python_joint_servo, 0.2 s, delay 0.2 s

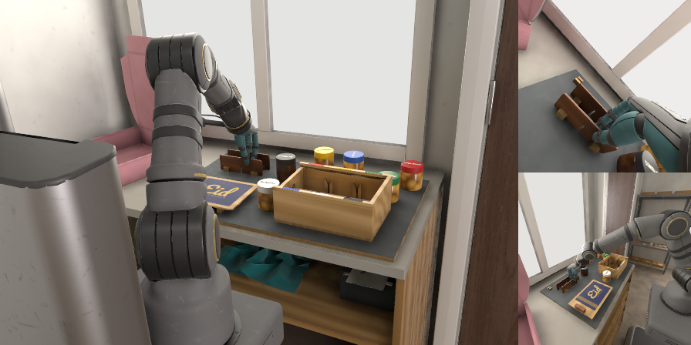R joints -27 30 -8 90 -22 27 40, 580 176 48, 0 0 -100, 100 -2 0, 0, tips 13 33 106, 20 46 107, 5 46 106. Torso joints 472. Base. Camera -398 -376 500, 81 43 -40, 45 -89 -6
arm.servo_j([-0.479, 0.524, -0.131, 1.578, -0.391, 0.467, 0.701])
arm.gripper.move(0.000)
arm.move_thumb(0.013, 0.033, 0.106)
arm.move_index(0.020, 0.046, 0.107)
arm.move_middle(0.005, 0.046, 0.106)
torso.move(0.472)
base.move(0.000, 0.000, 0.000)

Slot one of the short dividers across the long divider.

arm.servo_j([-0.391, 0.426, -0.052, 1.556, -0.319, 0.560, 0.534])
arm.move_thumb(0.014, 0.045, 0.101)
arm.move_index(0.019, 0.040, 0.103)
arm.move_middle(0.005, 0.042, 0.103)
